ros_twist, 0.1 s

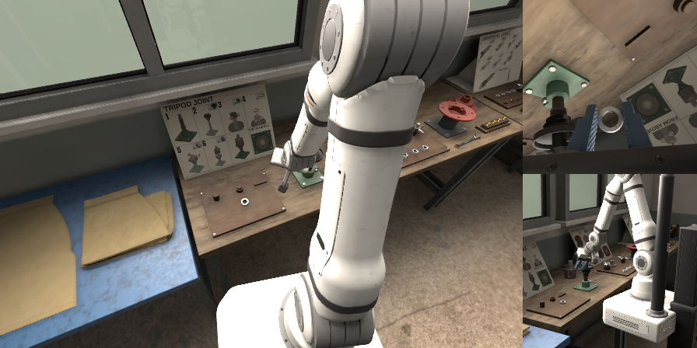R 514 -47 985, 58 -6 -81, 37 91 20, 28. Camera -1 136 1575, 63 -12 -76, -19 -98 0

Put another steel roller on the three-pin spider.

twist: {linear: {x: -0.006, y: -0.217, z: 0.081}, angular: {x: -0.42, y: -0.50, z: 0.64}}
gripper: {position: 0.001}
